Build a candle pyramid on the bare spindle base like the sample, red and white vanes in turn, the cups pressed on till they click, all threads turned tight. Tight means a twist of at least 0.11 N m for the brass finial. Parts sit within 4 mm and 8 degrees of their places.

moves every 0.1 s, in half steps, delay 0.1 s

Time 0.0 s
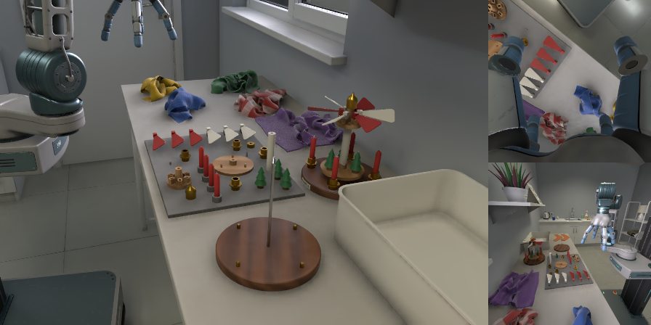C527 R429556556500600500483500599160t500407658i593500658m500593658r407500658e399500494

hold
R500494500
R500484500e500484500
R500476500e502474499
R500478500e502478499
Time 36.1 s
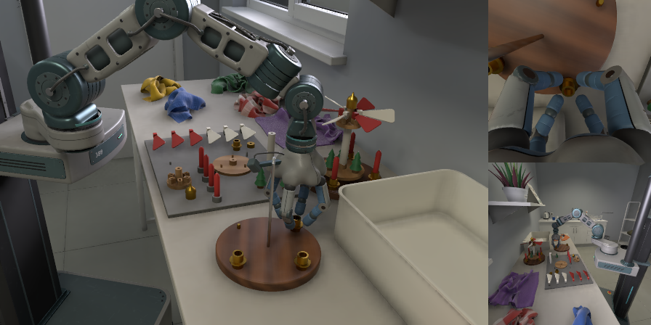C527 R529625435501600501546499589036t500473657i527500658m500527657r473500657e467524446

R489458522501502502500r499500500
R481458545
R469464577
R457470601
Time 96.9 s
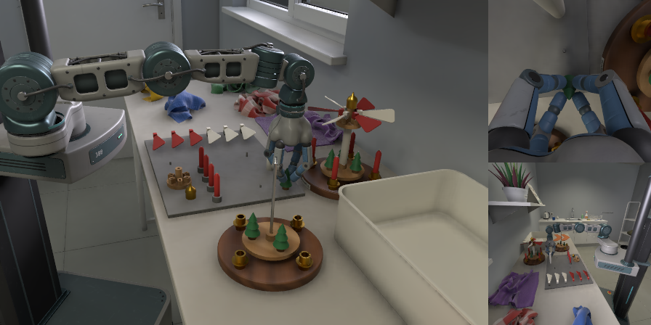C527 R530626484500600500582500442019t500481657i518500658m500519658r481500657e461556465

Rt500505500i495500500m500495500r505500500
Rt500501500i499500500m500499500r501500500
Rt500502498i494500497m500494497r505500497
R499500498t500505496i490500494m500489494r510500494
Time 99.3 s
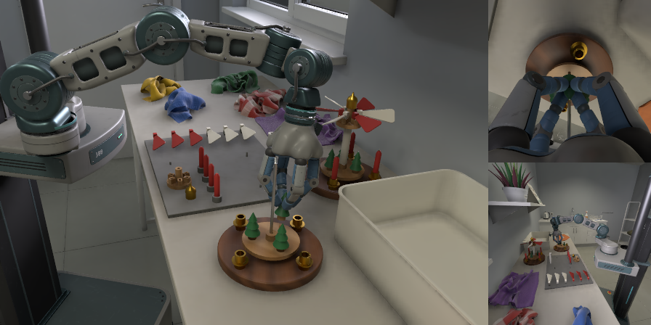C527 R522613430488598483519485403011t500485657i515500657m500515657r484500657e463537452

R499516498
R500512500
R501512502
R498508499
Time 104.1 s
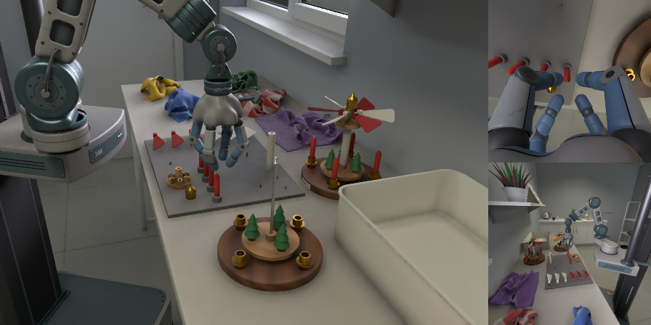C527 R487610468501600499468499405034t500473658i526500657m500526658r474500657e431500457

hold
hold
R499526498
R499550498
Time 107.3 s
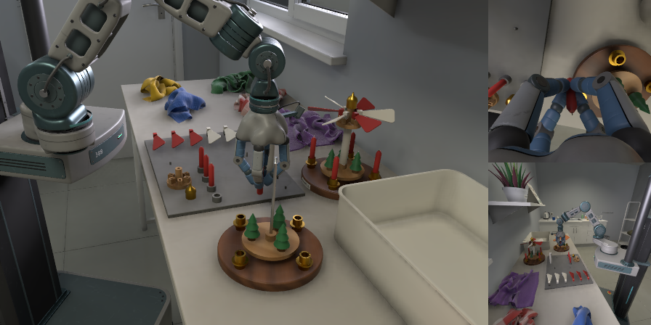C527 R517610446499600501483501402009t500488658i514500657m500516658r486500658e453512451

R597480407498484499500t500509495e568558467
R585484395498482499500e564568460
R566490386499482498500
R526498385499482498500
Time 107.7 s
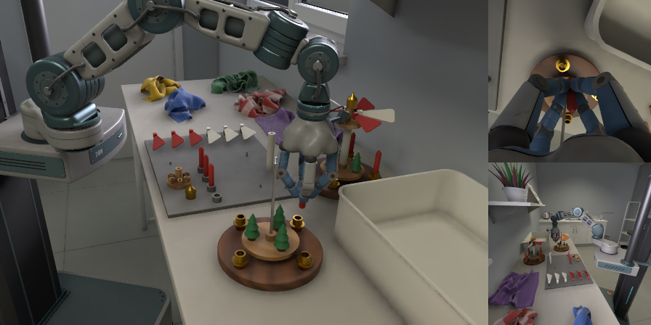C527 R533607427499600501494501400009t500488658i514500657m500516658r487500658e465522445

R489506391499482496500
R473520416499488496500
R474532445499492498500
R487524477t500507497i491500495m499488494r512500494
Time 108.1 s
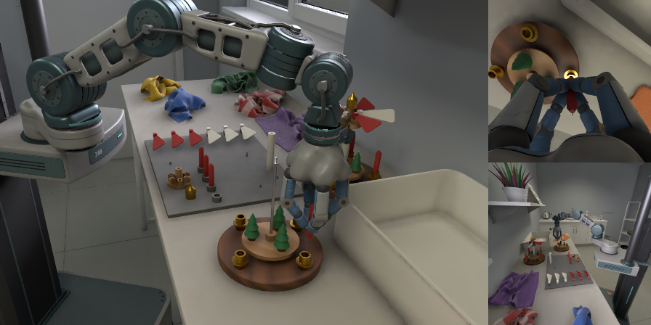C527 R531611405500600501506501400009t500488658i514500657m500516658r487500658e466530433

R496508493t500506497i493500496m499490495r510500495
Rm499490495
Rm499490495
hold
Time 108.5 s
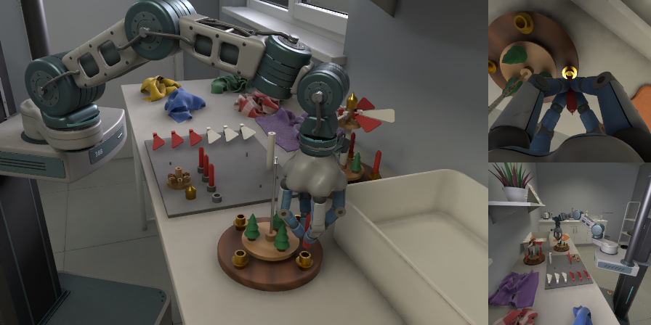C527 R530612405500600501506501400009t500488658i515500657m500516658r486500658e466530432

hold
R499510504494500500500
R499520504489500499500
R499520504492500500500i492500496m499489495
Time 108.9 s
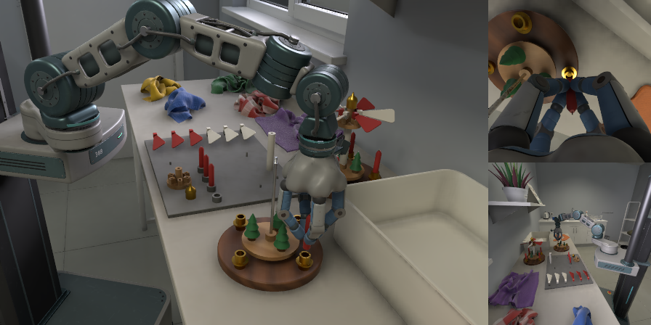C527 R530614405501600497507497400009t500488658i515500657m500516658r486500658e466529434

R498518501m499488494r511500494
R500516500m499490495r510500495
R500514500m499490495
R500514500m499490495
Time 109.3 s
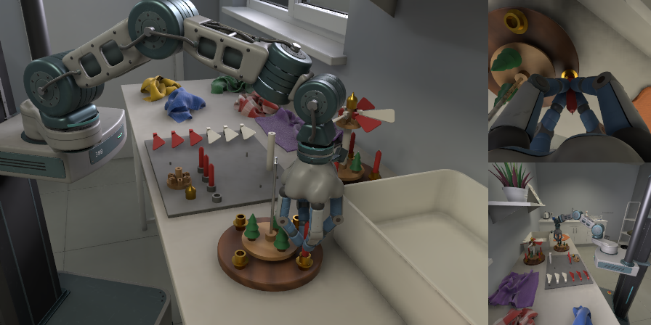C527 R530618405500600495506495400009t500488658i515500657m500516658r486500658e467530435

R500516500m499489495
R500514500
R498510501
R498506501
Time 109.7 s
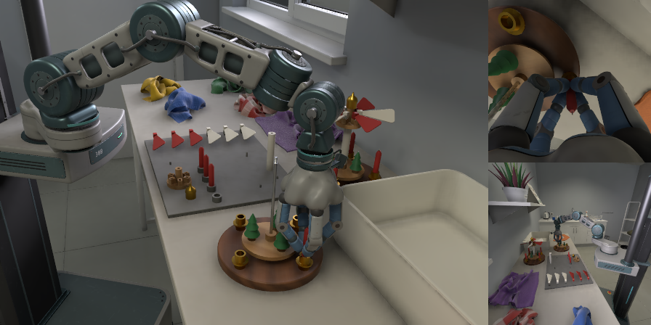C527 R530621405500600495506495400009t500488658i515500657m500516658r486500658e467532434

R500502500
hold
hold
R500500500t500505498i494500497m499492496r508500496
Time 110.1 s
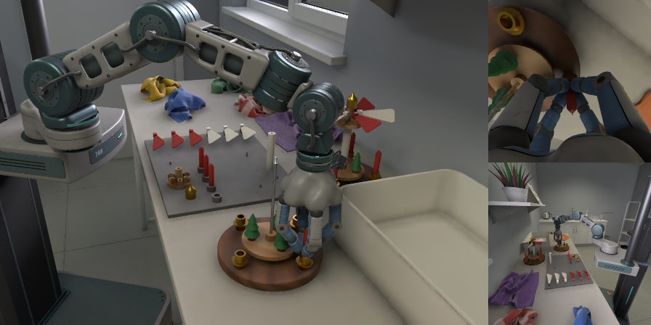C527 R530621405500600495506495400009t500488658i515500657m500516658r486500658e467532434

Rt500502499i498500499m500497499r503500499
Rt500499500i501500500m500501500r499500500
Rt500497500i503500500m500503500r497500500
Rt500495500i505500500m500505500r495500500
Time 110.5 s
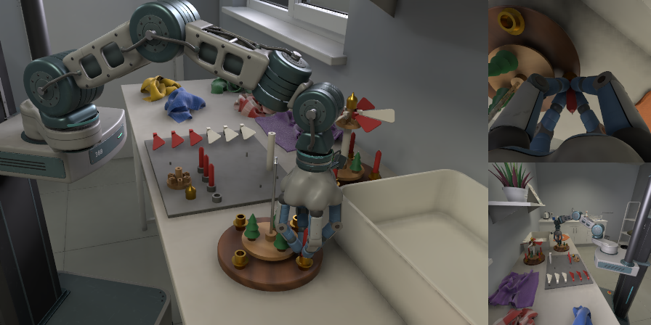C527 R530621405500600495506495400012t500487658i516500657m500517658r485500658e467532434

Rt500487499i511500500m500511499r489500499
Rt500490499i508500500m500506499r491500499
R500498500i504500500r495500499
R500492500t500499500
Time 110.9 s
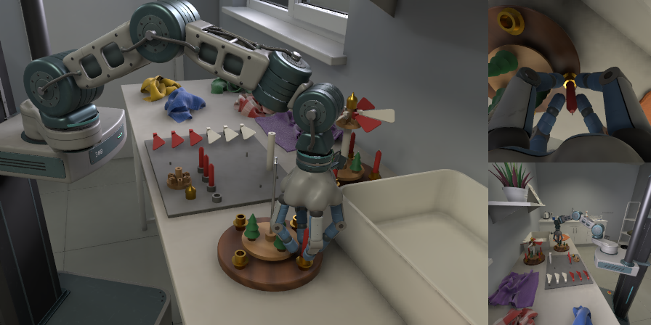C527 R530621405500600495506495400031t500475657i525500657m500525657r476500657e467532434

R500464500
R500438500e487480504
R500436500e488484503
R503450503
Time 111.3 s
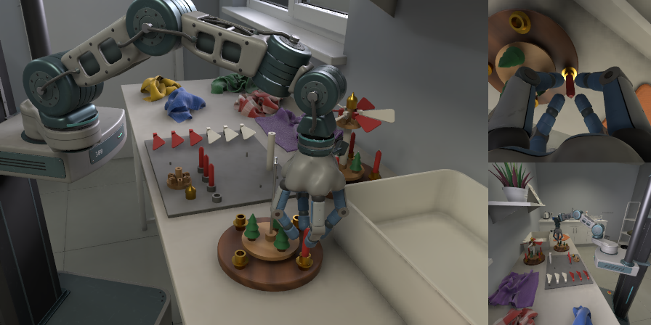C527 R530610405501600495506495400031t500475657i525500657m500525657r476500657e465528435

R514464513500502500500
R524472527500506500500
R534480549501510502500
R540484570501516502500
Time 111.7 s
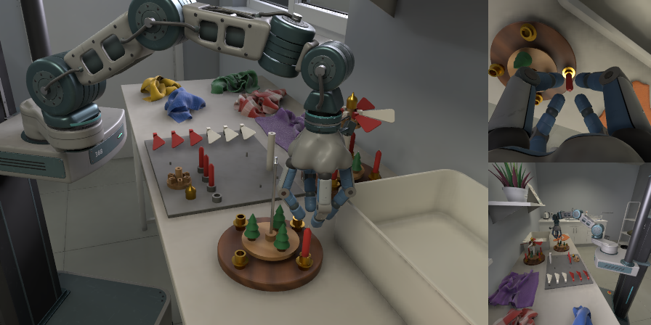C527 R535604411500600496502496400031t500475657i525500657m500525657r476500657e468528439

R521490583502518499500
R491494586502520499500
R457496593502520499500
R435500603502522499500
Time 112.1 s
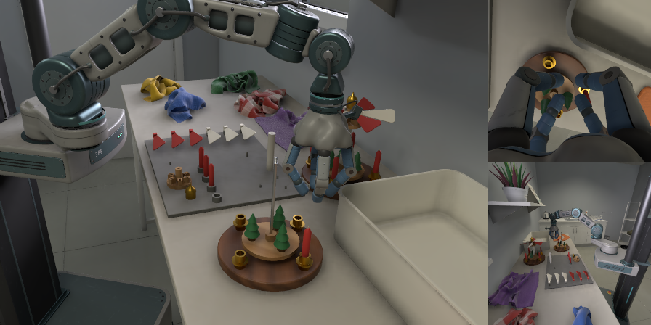C527 R535602427500600496489496401031t500475657i525500657m500525657r476500657e468524445

R417500604502522499500e425442529
R408500596502522499500e420450524
R403500591504524501500
R403502591504524501500
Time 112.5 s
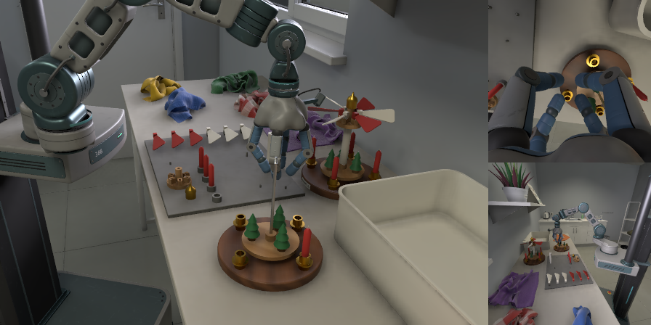C527 R518603449500600497473497404031t500475657i525500657m500525657r476500657e453511452

R401504592504524501500
R400504590502526501500
R404508587502526501500
R410516581502522501500
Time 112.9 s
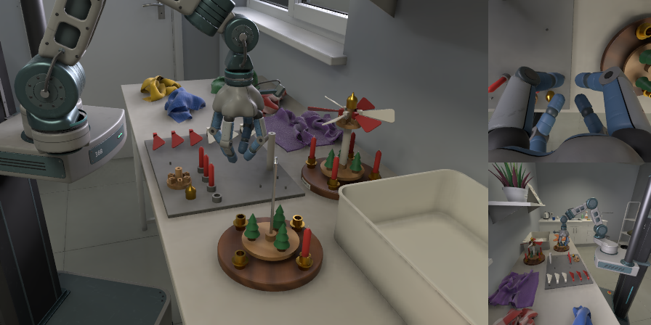C527 R494604471501600499453499412031t500475657i525500657m500525657r476500657e433501458

R432528560502516501500
R457536539502510501500
R480526518502506501500
R493508506
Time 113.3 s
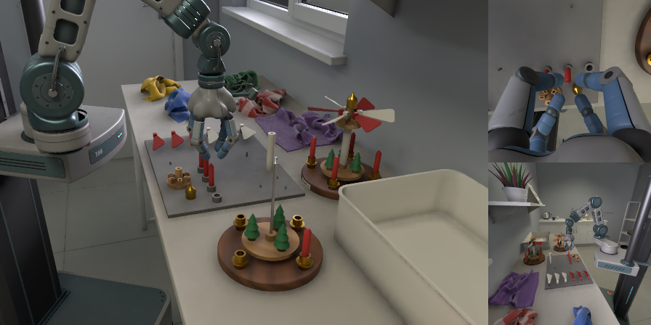C527 R483610480500600500445500416031t500475657i525500657m500525657r476500657e429500461

hold
hold
R502526499
R502550499
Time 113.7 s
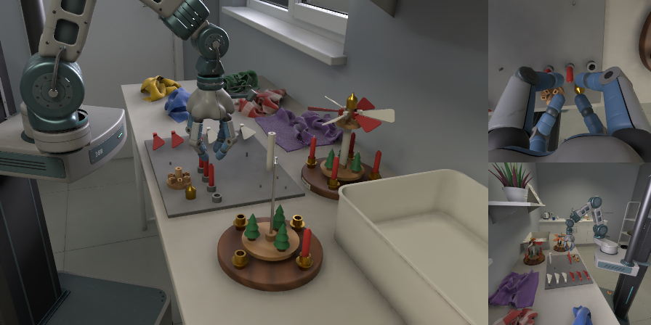C527 R483610480500600500445500417031t500475657i525500657m500525657r476500657e430500461

R500562500
R500560500
R499552498e527522509
R499538498e518518505
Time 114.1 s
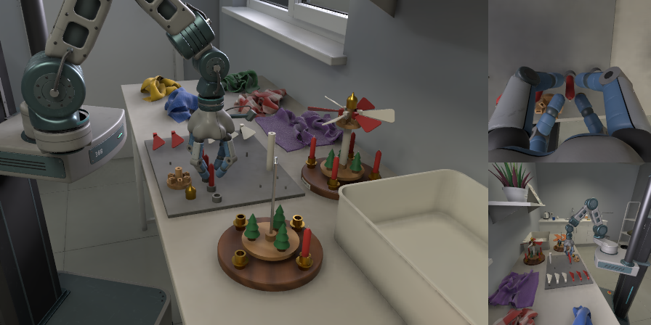C527 R483624480500600500445500416031t500475657i525500657m500525657r476500657e438503464

R500520500
hold
hold
hold
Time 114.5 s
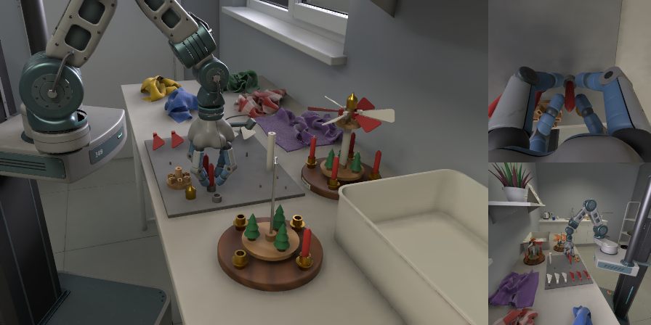C527 R483628480500600500445500417031t500475657i525500657m500525657r476500657e440506465

Rt500504500i496500500m500495500r504500500
R500502500
Rt500505500i496500500
Rt500505500i496500500m500495500r504500500
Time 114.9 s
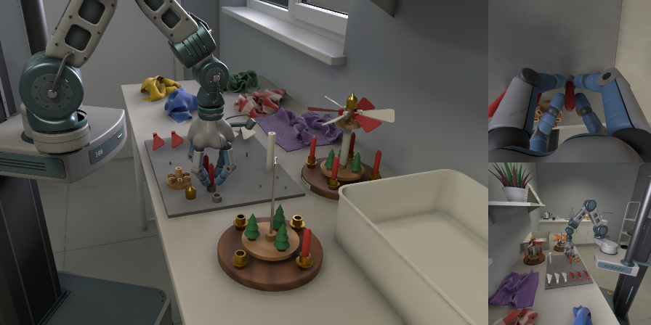C527 R483628480500600500445500416024t500479657i522500657m500521657r479500657e440506465

Rt500505500i496500500m500495500r504500500
Rt500505500i496500500m500495500r504500500
Rt500505500i496500500m500495500r504500500
Rt500505500i496500500m500495500r504500500
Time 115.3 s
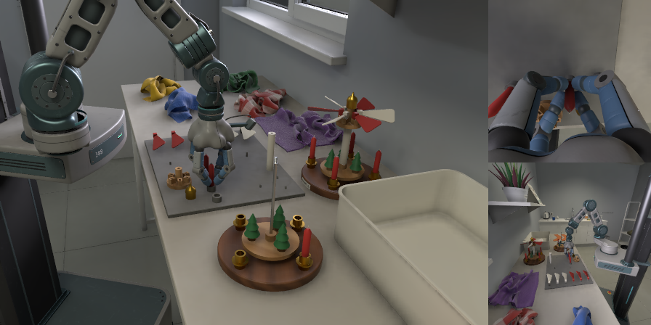C527 R483628480500600500445500416013t500485657i517500657m500516657r483500657e440506465

Rt500499500i496500500m500500499r504500500
Ri498500500m500500499r499500500
R499498498t500505498i496500498m500493497r504500498
R499480498t500509496i492500495m500488495r509500495
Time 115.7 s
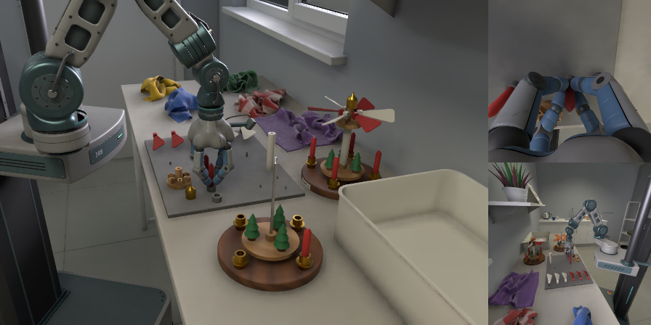C527 R483628480500600500445500416013t500484658i515500658m500516658r484500658e440506465

R502462491t500510495i488500493m500486493r513500493
R506452463500504500500t500509496m500486493r512500494
R512450430500508500500
R517458404500510500500
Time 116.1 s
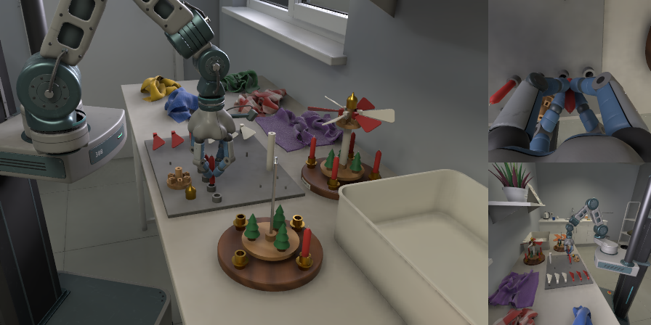C527 R484618473501600500443501418009t500487657i514500657m500514657r486500657e434502459

R521468388498512501500i490500495
R524474383498512501500
R523476382501512502500
R521478380500514500500
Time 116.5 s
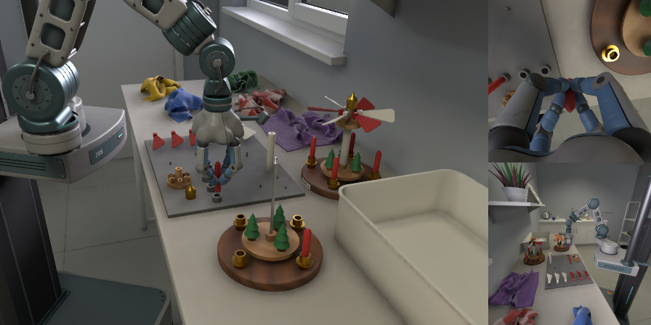C527 R488612451500600500437500423009t500487657i514500657m500514657r486500657e432502452

R521480380500514500500
R523482382498514501500e509522452
R526488383498514501500e516524452
R527496387499514498500
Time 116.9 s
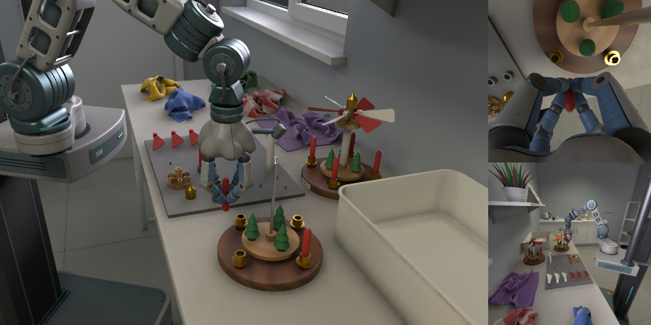C527 R494608422500600500428500431009t500487657i514500657m500514657r486500657e434506439

R530506400499514498500
R526520430498512501500
R520528461498508501500
R513520486498504499500
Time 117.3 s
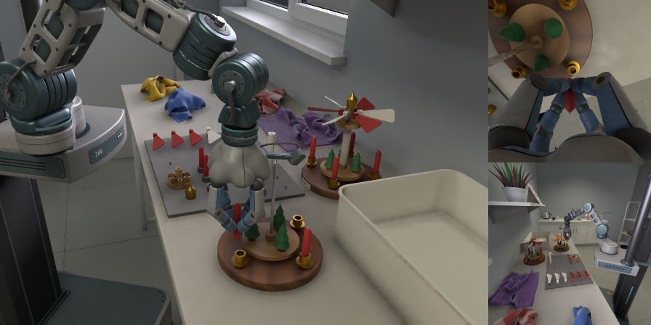C527 R499611406499600501422500437009t500487657i514500657m500514657r486500657e441513431

hold
hold
R501500502
hold
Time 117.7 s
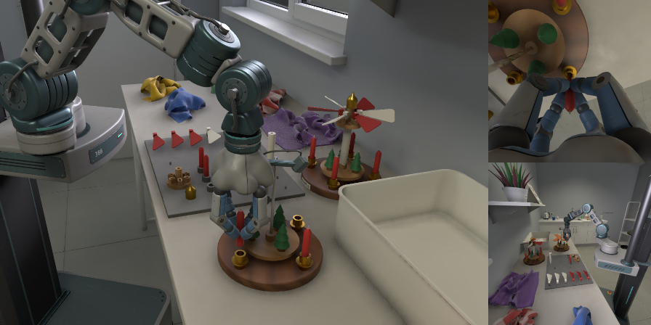C527 R500612405500600500422500438009t500487657i514500657m500514657r486500657e442513431

hold
hold
R501500502
Rm500486493r510501495
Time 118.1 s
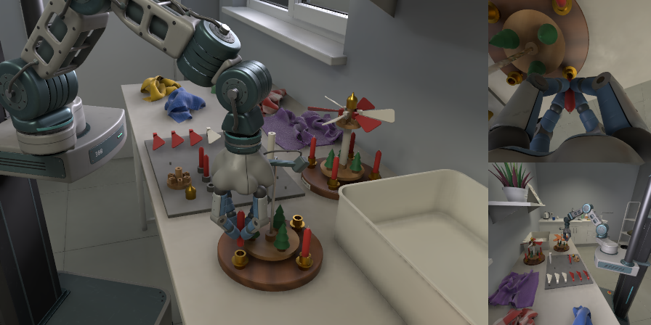C527 R500612405500600500422500438009t500487657i514500657m500514657r486500657e442513432

Ri491501496r510501495
hold
hold
R500510500
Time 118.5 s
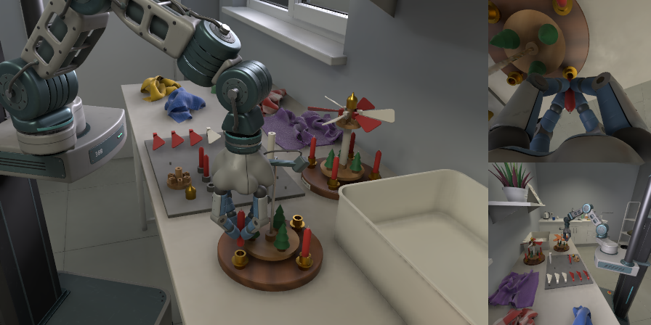C527 R500612405500600500422500438009t500487657i514500657m500514657r486500657e442513432

R500520500
R500522500
R500518500
R500514500
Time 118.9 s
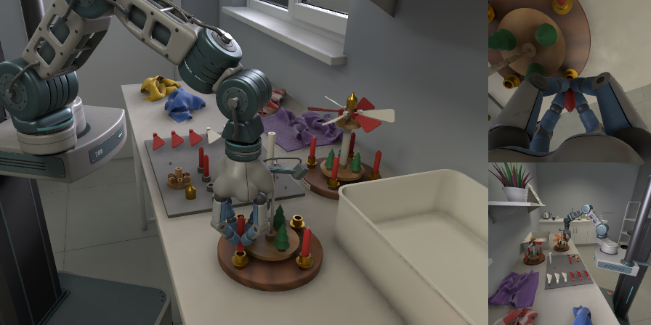C527 R500616405500600500422500438009t500487657i514500657m500514657r486500657e443514431

R500514500
R500514500
R500514500
R501514502
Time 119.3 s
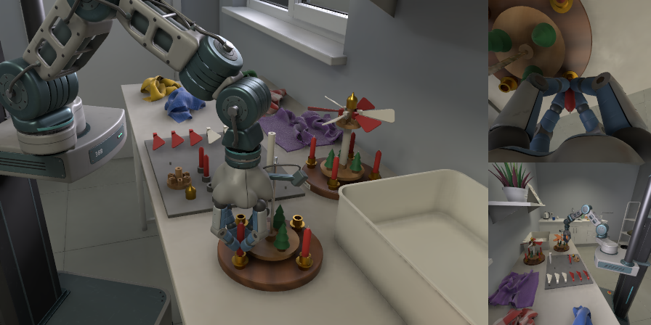C527 R500619405500600500422500438009t500487657i514500657m500514657r486500657e444515431

R501512502t500509495i491501495m501485492r510501495
R500506500i491501495m501485492r510501495
Ri491501495m501485492r510501495
Ri491501495m501485492r510501495
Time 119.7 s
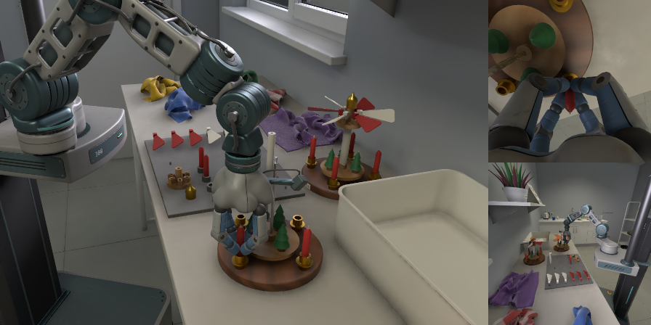C527 R500621405500600500422500438008t500487657i514500657m500514657r486500657e445516430

Ri491501495m501485492r510501495
Rt500507497i493501497m501489495r507501497
Rt500502499i498500499m500496498r503500499
R500500500t500499500i501500500m500501500r499500500
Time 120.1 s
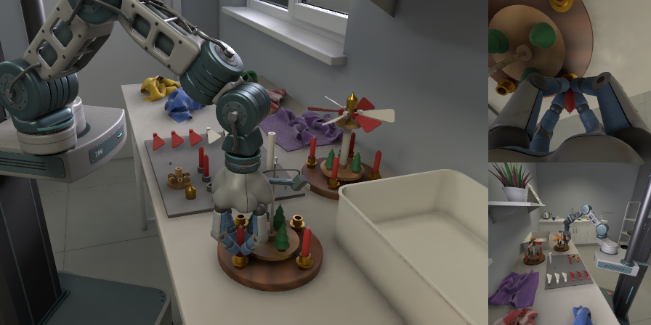C527 R500621405500600500422500438009t500487657i514500657m500515658r485500657e445516430

Rt500497500i503500500m500503500r497500500
R500500500t500495500i505500500m500505500r495500500
Rt500489500i510500500m500510500r489500500
Rt500491500i508500500m500508500r493500500
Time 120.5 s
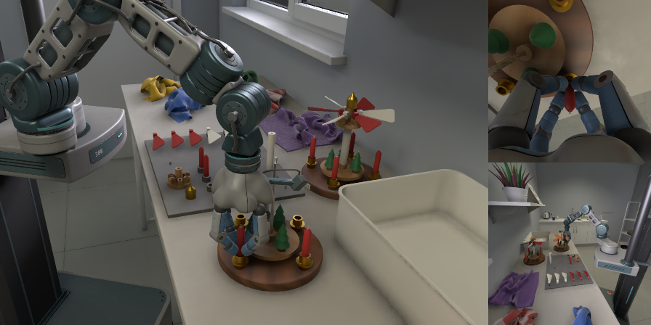C527 R500621405500600500422500438017t500482657i518500657m500519658r481500657e445516430

Rt500495500i505500500m500504500
hold
hold
hold
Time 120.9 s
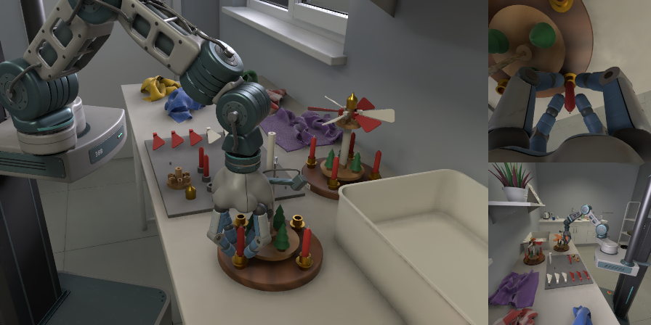C527 R500621405500600500422500438030t500475657i524500657m500524658r476500657e445516430

hold
hold
hold
hold
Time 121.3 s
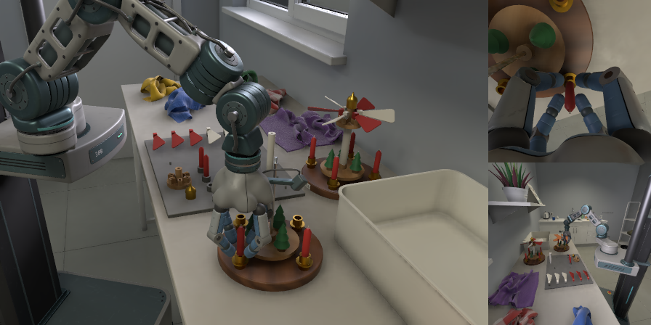C527 R500621405500600500422500438030t500475657i524500657m500524658r476500657e445516430

R500466500
R500434500
R498432501
R495450504501498502500
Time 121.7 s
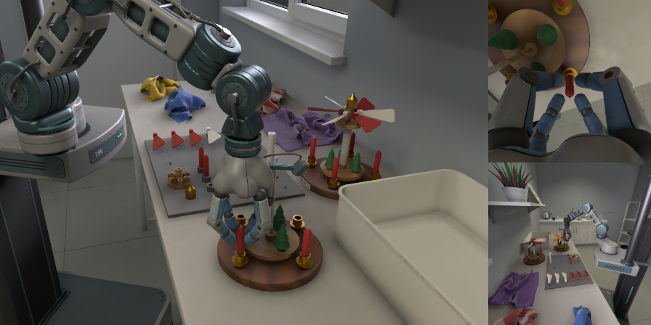C527 R500610405501600499422500438030t500475657i525500657m500524658r476500657e441512432

R487460512501496502500
R477462529501492502500e465480516
R469470560500490500500
R466480588500488500500
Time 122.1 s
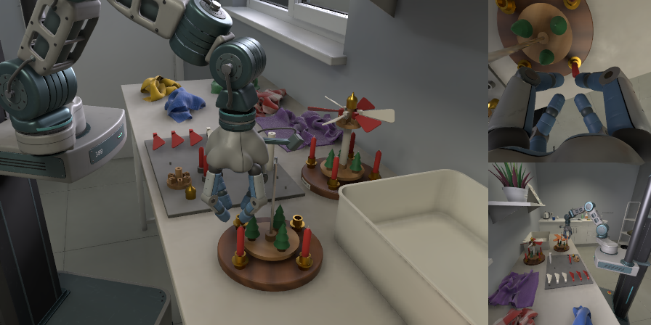C527 R496603410500600499424500434030t500475657i525500657m500524658r476500657e437509434

R471490612500486500500
R474498623501486502500
R473502628502486501500
R476504629502486501500
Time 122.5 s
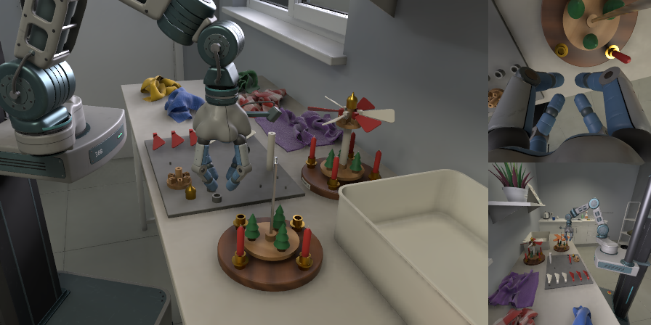C527 R489602438500600499432500426030t500475657i525500657m500524658r476500657e427501447

R475506627501488502500
R477506627501488502500
R477506627502488499500
R477506627502488499500
